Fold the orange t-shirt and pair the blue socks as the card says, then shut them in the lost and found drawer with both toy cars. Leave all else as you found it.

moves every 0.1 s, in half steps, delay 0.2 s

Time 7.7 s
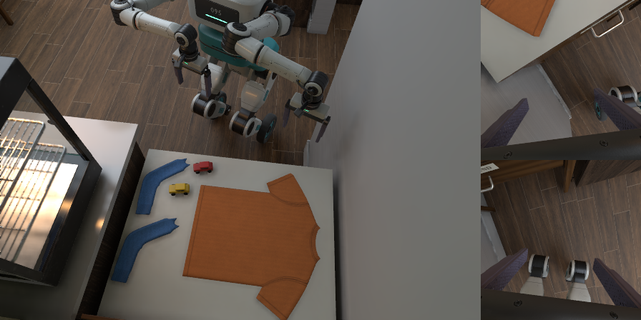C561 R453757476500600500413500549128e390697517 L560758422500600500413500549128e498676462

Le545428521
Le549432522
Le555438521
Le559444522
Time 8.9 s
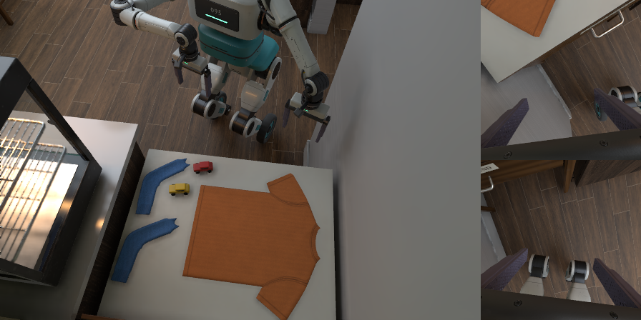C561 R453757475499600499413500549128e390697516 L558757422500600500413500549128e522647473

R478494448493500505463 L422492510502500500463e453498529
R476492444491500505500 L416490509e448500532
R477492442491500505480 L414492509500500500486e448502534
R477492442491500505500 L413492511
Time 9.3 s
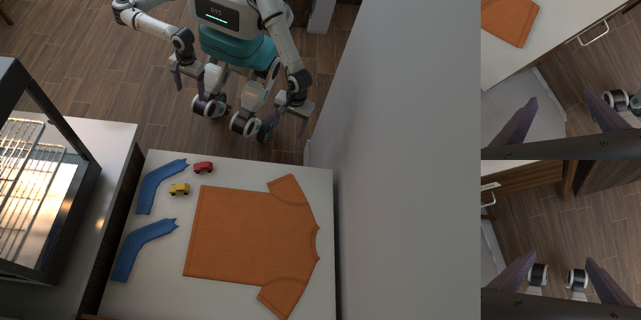C561 R449756466497600496413500549091e392696515 L545756424500600500413500549091e515647477

R478492446491500505494 L418492509502500502494
R481492456491500503500 L434494508
R487494470 L455496505
R494498485498500502500 L477498503
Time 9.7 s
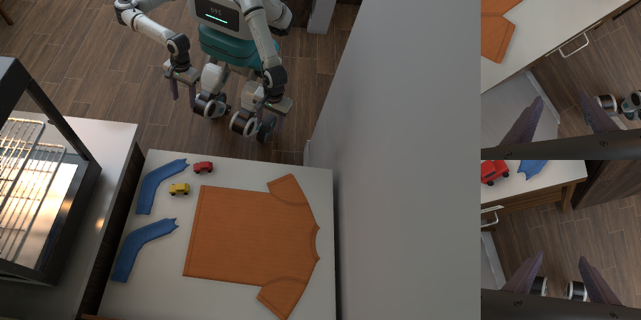C561 R444754453494599489413500549070e395695514 L525754426500600500413500549070e501648486

R499500494498500502500
hold
L500500500
Le506494501
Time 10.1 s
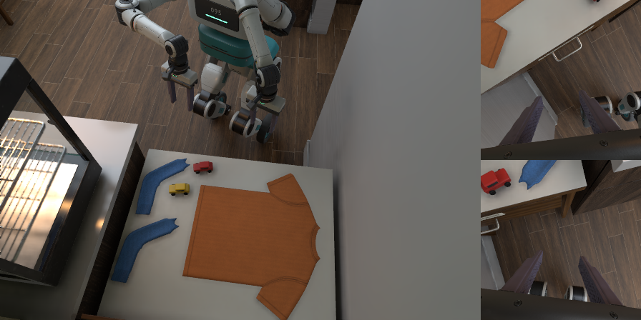C561 R443754451493599488413500549070e396695513 L522754426500600501413500549070e500649487

Le520486501
Le531482499
Le529484498
hold
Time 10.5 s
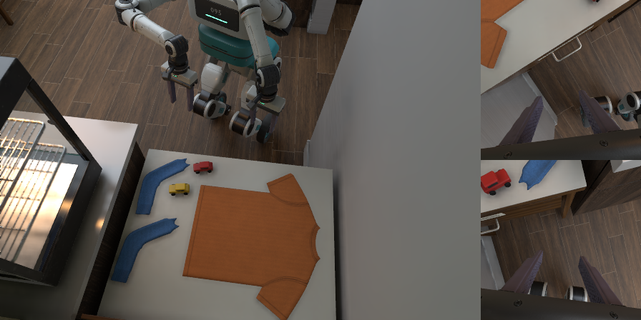C561 R443754451493599488413500549070e396695513 L522754426500600501413499549070e504647487

hold
hold
B504500503
B513500511
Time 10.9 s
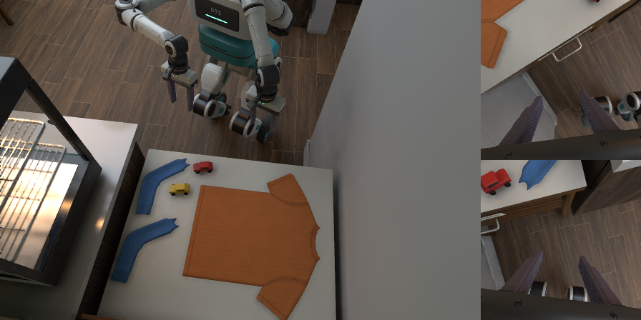C561 R443754451493599488413500549070e396695513 L522754426500600501413499549070e506645487

B525500521
R500502498 L500502498 B537501531
B547502540
L502502498 B555503547
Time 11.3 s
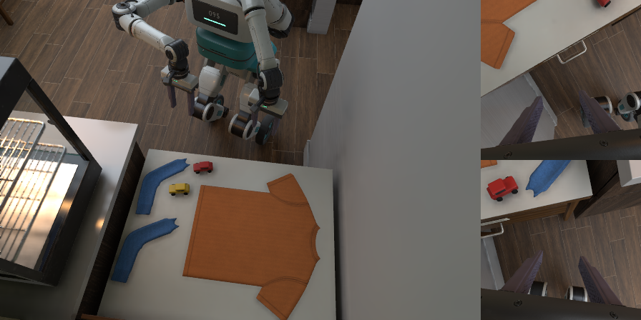C561 R444754440494599487410500544070e394695499 L525754420500600500410500544070e505645479

B561503551
B564503554
L500500500 B563503554
R502500501 B560503552
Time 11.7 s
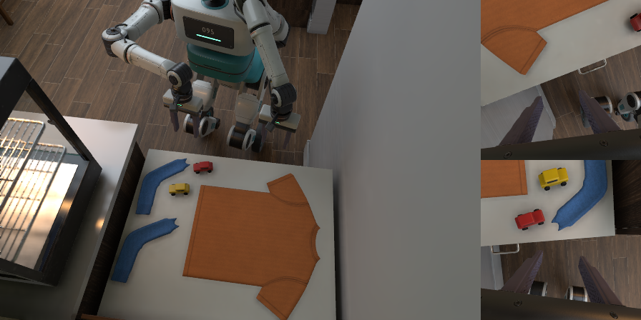C561 R451754414496599487405500532070e393695471 L534754405500600500405499532070e506645464

B555502547
B548502541
B539501533
B527501523
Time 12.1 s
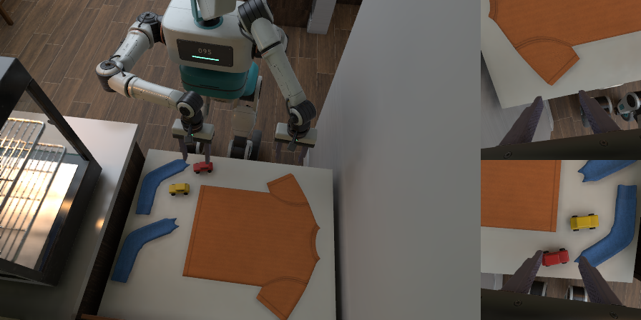C561 R464754383498599487401500516070e398695425 L547754388499600501401499515070e511645439

B515500513
R497498501 L497498501
hold
hold
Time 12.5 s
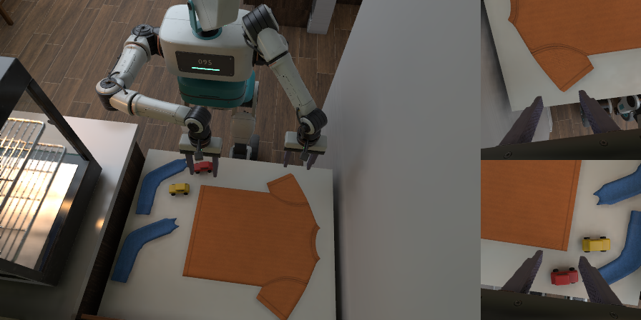C561 R469754375498599487401500511070e401695413 L552754383499600501401499511070e513645433

hold
hold
hold
E499500
E484496
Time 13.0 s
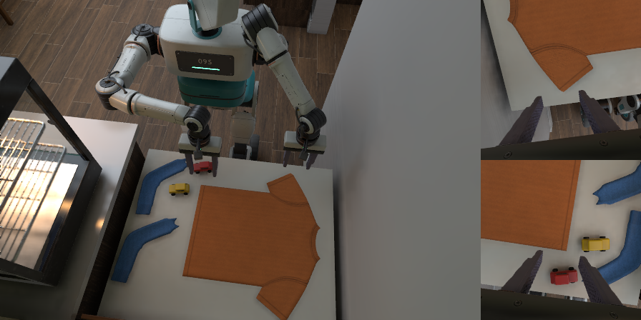C561 R469754375499599486401500511070e401695414 L551754384500600500401499511070e512646433

E458489
E432483
E422481
E434484
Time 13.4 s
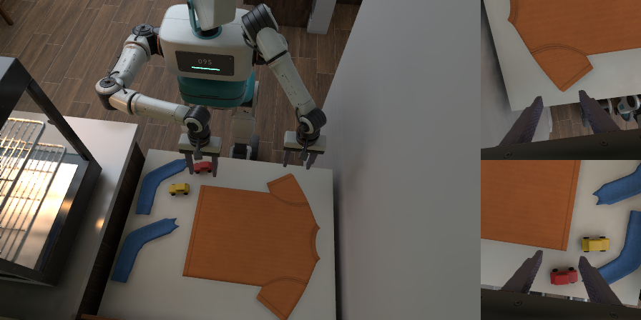C561 R469754375499599486401500511070e401695414 L551754384500600500401499511070e512646433

hold
hold
hold
hold
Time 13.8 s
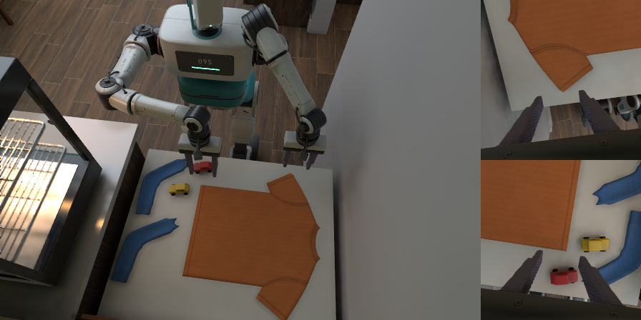C561 R469754375499599486401500511070e401695414 L551754384500600500401499511070e512646433

hold
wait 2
R502512498502500500495 L498512498500500500495
R503526496504500499488 L496526497500500500488
R505538493506500499500 L496538497
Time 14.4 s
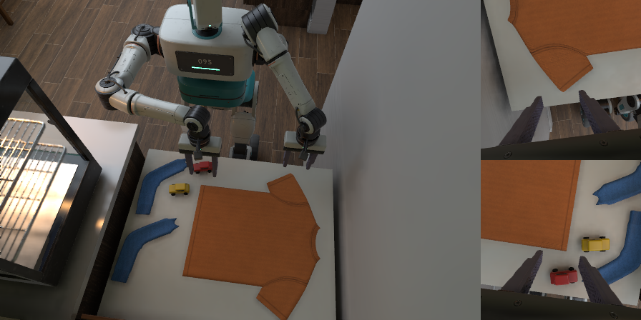C561 R469754375499599486401500511070e401695414 L551754383500600500401500511070e512646433

R506546491508500500480 L495544495500500500480
R508550491508498500500 L495550495e491526472
R506550489509498498493 L493550493498500500493e485532471
R506548489509500498500 L495550493e487532471
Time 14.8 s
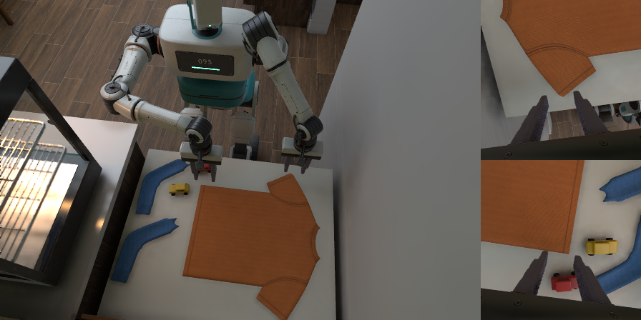C561 R470764373499600493401500510050e404701413 L550764383499600501401499511050e512650427

R506548491508500500496 L495548495500498500497e491530474
R505538493506500499500 L497538495e494524478
R503526496504500499500 L497524495e494516487
R500512498 L498512498e497506493
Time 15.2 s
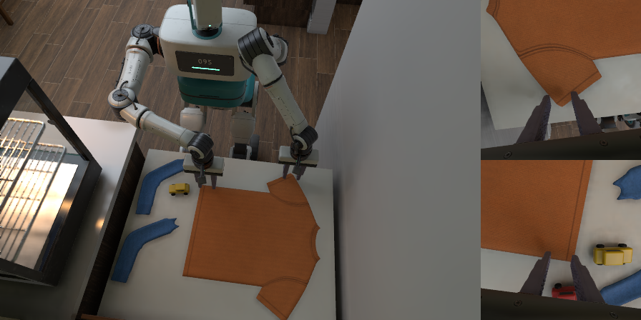C561 R471774371500600499401500510039e407705412 L549773381500600501400500510040e510656422

hold
hold
hold
R500502500 L500500500
R500504500 L500502500
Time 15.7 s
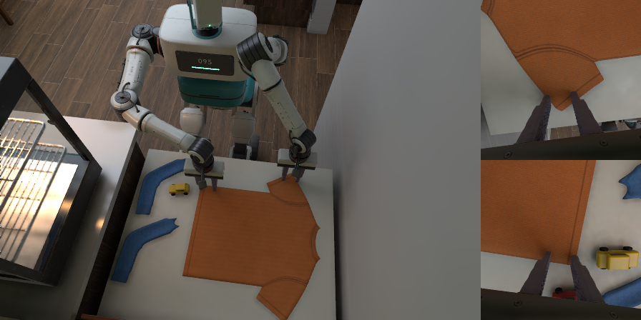C561 R471776371500600500401500510039e408707412 L549776381500600500400500510040e510658420

R500506500 L500504500
R500508500 L500504500
R500508500 L500504500
R500508500
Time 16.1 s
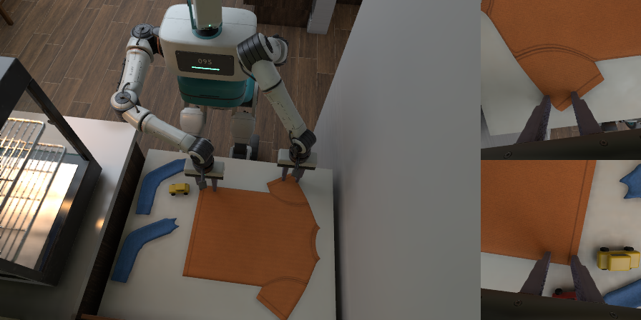C561 R471777371500600500401500510039e408708412 L549776381500600500400500510040e510658420

R500508500 L500502500
R500508500 L500502500
R500510500
L500504500
R500508500
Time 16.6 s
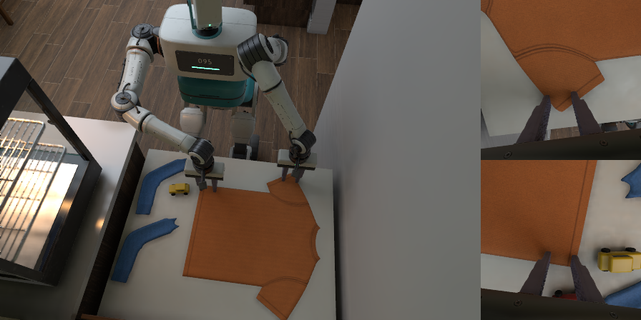C561 R471778371500600500401500510040e408709412 L549777381500600500400500510040e510658419

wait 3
L500502500
R500506500
L500504500
hold
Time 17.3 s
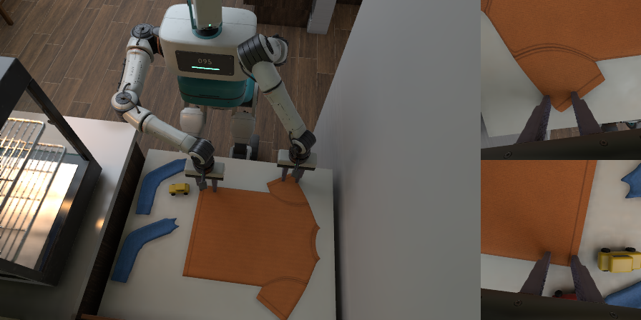C561 R471778371500600500401500510040e408709412 L549777381500600500400500510040e510659419

hold
R500508500 L500504498
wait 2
R500506500502500500496 L500504500500500498495
hold
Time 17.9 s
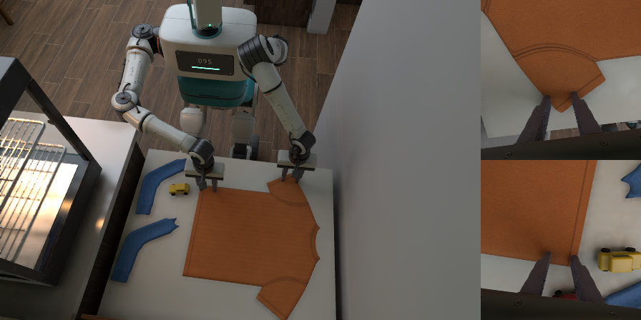C561 R471778371500600499401500510040e408709412 L549778381499600500400499510040e510659419

R500508500 L500506500
R500508500500500500497
L500504500
L500504500500500500500
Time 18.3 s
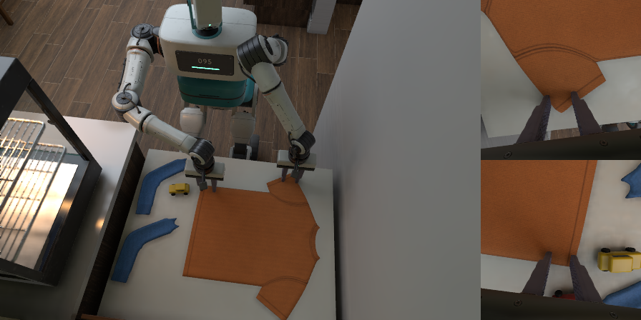C561 R471778371500600500401500510033e409709412 L549778381500600500400500510040e510659419

L500506500
hold
hold
R500508500500500498503
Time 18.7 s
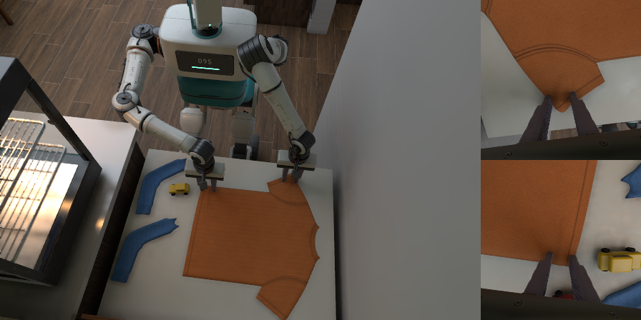C561 R471778371500600500401500510033e409708412 L549778381500600500401500510035e510659419

hold
hold
hold
hold
hold
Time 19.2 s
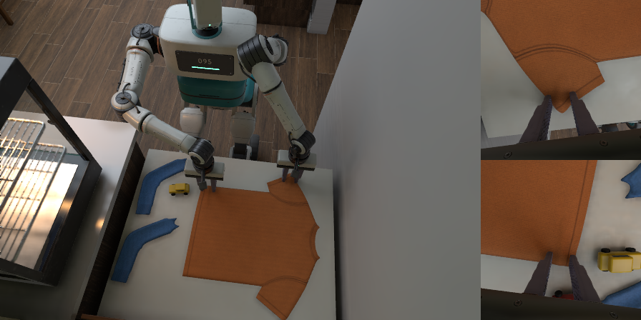C561 R471778371500600499401500510033e408709412 L549778381500600500401500510035e510659419

R500508500502500500497
hold
hold
R500508500500500500509
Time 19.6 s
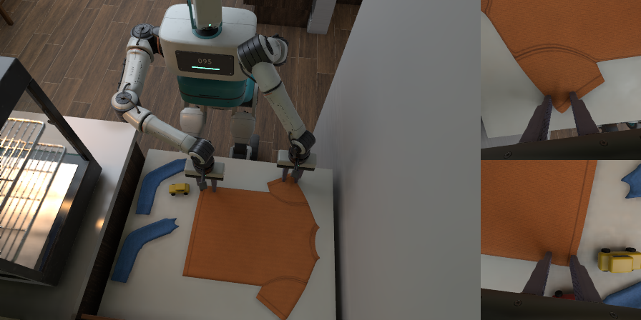C561 R471778371500600500401500510036e409709412 L549778381500600500401500510035e510659419

hold
hold
hold
hold
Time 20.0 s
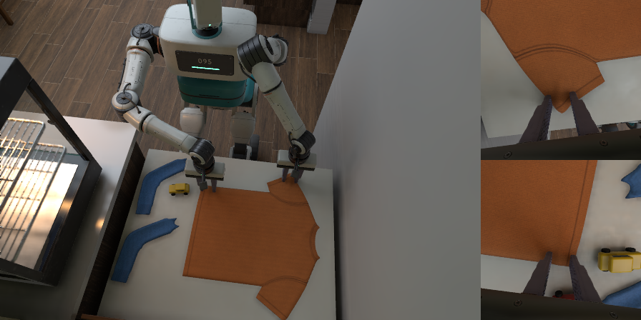C561 R471778371500600500401500510034e409708412 L549778381500600500401500510035e510659419

hold
hold
hold
R500506500
hold
L500504500
R500508502
L500506500
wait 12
R500510500
hold
R500508502
hold
hold
hold
hold
R500508500502500498496 L500504500500500500495
R502508500
R504508501500500500490 L500506500500500500490
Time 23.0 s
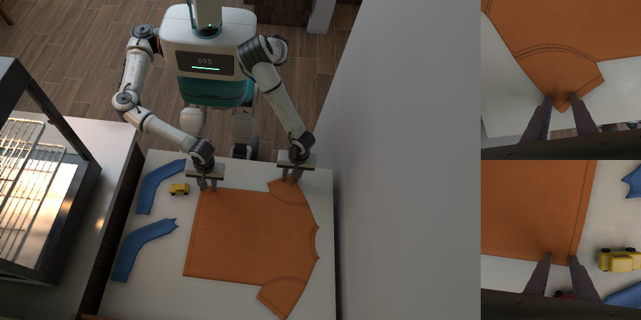C561 R471778371500600499401500510034e409709412 L549778381500600500401500510035e510659419

R506508501 L498506500
R506508499500500500490 L498506500500500498490
R504508499502500498496
R504508499502500498490 L500506500500500500495
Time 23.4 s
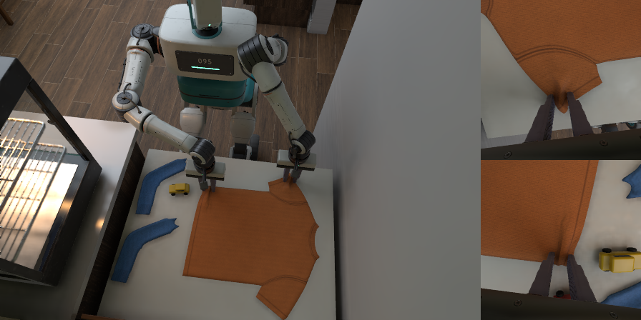C561 R472778371500600499401500511025e409708412 L549778381499600500401499510025e510659419

R506508501
R506510501500500500494 L500506500500500500492
R506510501
R506508499500498500495 L500504500500500498495
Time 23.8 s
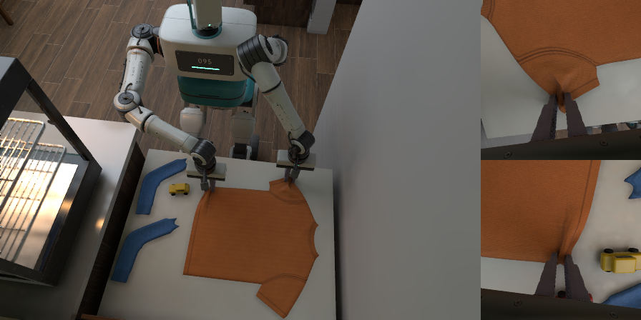C561 R473778371500600500401500511007e410709412 L548778381500600500401500510006e510659419

L498506500
R504508501
R506508501
hold
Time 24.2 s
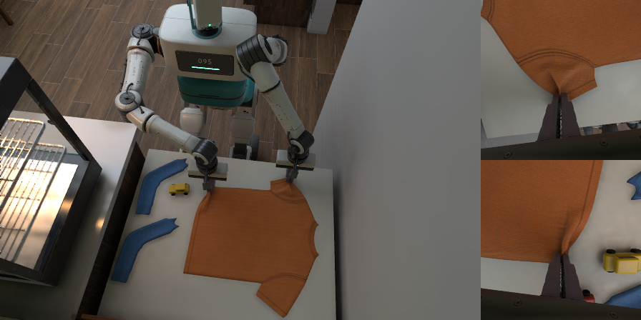C561 R474778371500600499400500510003e411708412 L548778381500600500401500510004e509659419

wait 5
L498508502
hold
hold
R500502500 L498498500e494504501
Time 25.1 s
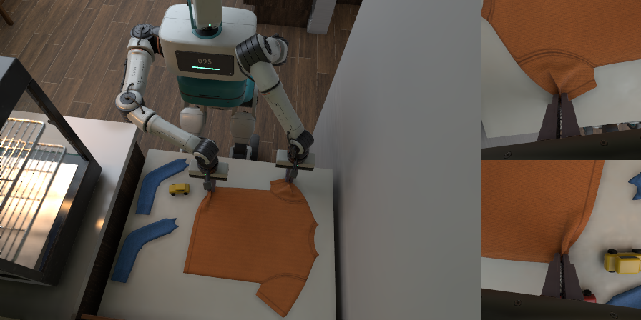C561 R475778371500600499400500510003e412708412 L548778381501600500401501510004e509659419

R500498498 L498488498500500502500e493498507
R500490498498502500500 L501474494498500502500
R501484496 L500464492496500501500
R501482494498500500500 L500462490e503478517
